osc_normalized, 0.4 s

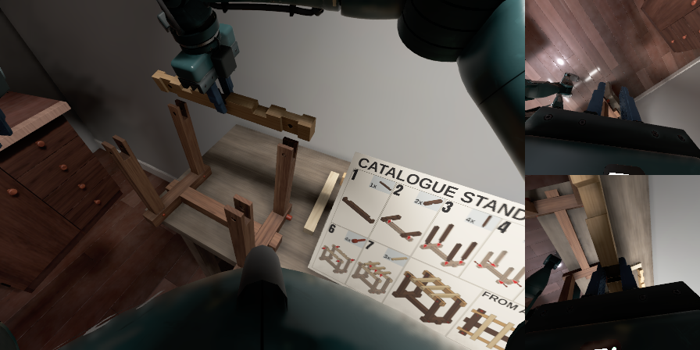R 514 75 1124, 25 -15 -96, 82 -49 29, 24. L 399 444 1128, -6 25 -97, 97 25 0, 26. Base. Head 0 48. Camera 108 0 1350, 67 0 -74, 0 -100 0

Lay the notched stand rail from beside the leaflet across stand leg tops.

[0.001, 0.002, -0.081, 0.000, 0.000, 0.000, 1.00, 0.000, 0.000, 0.000, 0.000, 0.000, 0.000, 0.52, 0.000, 0.000, 0.000, 0.000, 0.000]
